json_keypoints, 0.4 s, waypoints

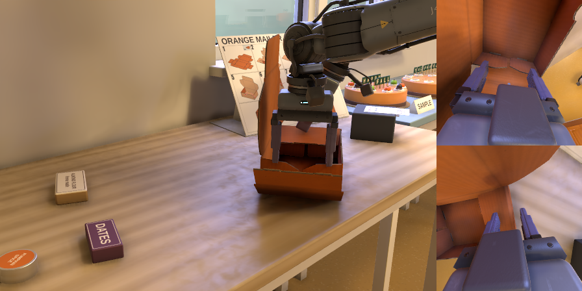R 347 -83 868, 41 -4 -91, -11 -99 0, 46. L 360 148 862, 0 0 -100, -100 6 0, 87. Base. Camera 404 945 1133, 14 -94 -30, -99 -14 0
{"right": {"points": [298.3, -78.0, 977.8, 350.9, -50.1, 868.5, 343.9, -115.9, 868.3]}, "left": {"points": [360.2, 147.4, 981.6, 307.2, 151.0, 861.6, 413.6, 144.5, 861.7]}, "base": [0.0, 0.0, 0.000]}

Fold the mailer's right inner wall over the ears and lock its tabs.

{"right": {"points": [298.4, -69.5, 918.4, 350.4, -40.8, 808.9, 343.6, -107.5, 808.7]}, "left": {"points": [356.8, 147.6, 971.1, 306.9, 150.3, 850.2, 411.1, 144.7, 852.0]}, "base": [0.0, 0.1, 0.000]}
